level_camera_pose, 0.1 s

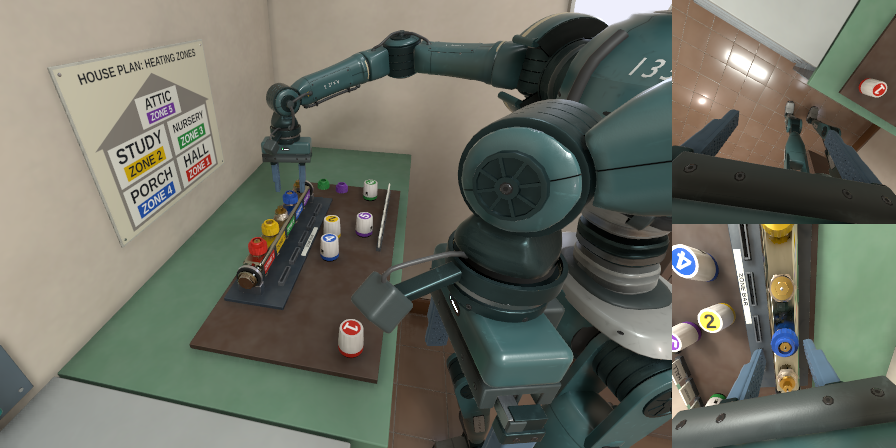R -113 394 779, 0 100 0, -100 0 3, 49. L 106 285 174, 0 100 0, -7 0 100, 110. Base. Camera 520, 0 54 84, 100 0 0
R472599445500600500400500503049 L527571294500600500493500600110 B500500500

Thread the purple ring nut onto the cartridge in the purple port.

R475594449500600499403500477049
